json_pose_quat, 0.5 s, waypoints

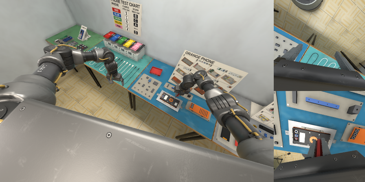R 595 -233 98, 0 0 -100, 9 -100 0, 16. L 533 314 169, 0 0 -100, 0 100 0, 110. Base. Camera 116 17 840, 50 13 -86, 26 -97 0
{"right": {"position": [0.595, -0.233, 0.098], "rotation": [0.000, -0.999, -0.046, 0.001], "gripper": 0.016}, "left": {"position": [0.533, 0.314, 0.169], "rotation": [0.001, 0.000, -1.000, 0.000], "gripper": 0.110}, "base": [0.000, 0.000, 0.000]}

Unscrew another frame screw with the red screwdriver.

{"right": {"position": [0.597, -0.229, 0.099], "rotation": [0.001, -0.881, 0.473, 0.001], "gripper": 0.000}}
